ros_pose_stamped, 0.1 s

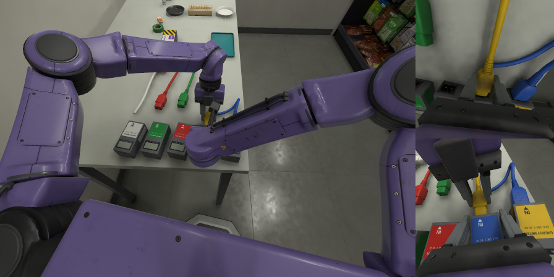R 448 83 38, 71 8 -69, 11 -99 0, 64. L 506 97 29, -24 -3 -97, 11 -99 0, 33. Camera 116 15 540, 50 11 -86, 22 -98 0
right_pose: {position: {x: 0.4485, y: 0.0829, z: 0.0376}, orientation: {x: -0.919, y: -0.052, z: -0.390, w: 0.023}}
right_gripper: {position: 0.0637}
left_pose: {position: {x: 0.5055, y: 0.0969, z: 0.0294}, orientation: {x: 0.991, y: 0.053, z: -0.120, w: 0.008}}
left_gripper: {position: 0.0329}

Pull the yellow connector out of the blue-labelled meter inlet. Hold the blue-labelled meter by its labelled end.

right_pose: {position: {x: 0.4475, y: 0.0838, z: 0.0375}, orientation: {x: -0.919, y: -0.054, z: -0.389, w: 0.023}}
right_gripper: {position: 0.0536}
left_pose: {position: {x: 0.5198, y: 0.0991, z: 0.0292}, orientation: {x: 0.990, y: 0.057, z: -0.128, w: 0.010}}
left_gripper: {position: 0.0002}
